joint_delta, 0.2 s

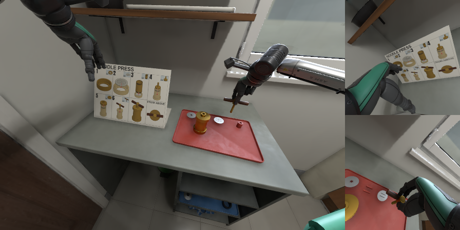R joints 131 77 -113 108 -115 78 -113, 537 -404 183, 1 1 -100, 83 -56 1, 12, tips 15 32 124, 24 59 125, 6 60 125, -10 43 56, -22 41 51. L joints 103 35 -60 91 63 -98 46, 589 138 317, 0 0 -100, -100 0 0, 96, tips 15 12 123, 21 -106 124, 4 -106 125, -13 -107 122, -28 -104 102. Torso joints 210. Base. Camera 162 -19 450, 76 -18 -63, -21 -98 4

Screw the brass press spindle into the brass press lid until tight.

R507415501514518556613488t502524490i498489496m500487494r500500500l501499501 L498501499501500502500500 T501 B500500500
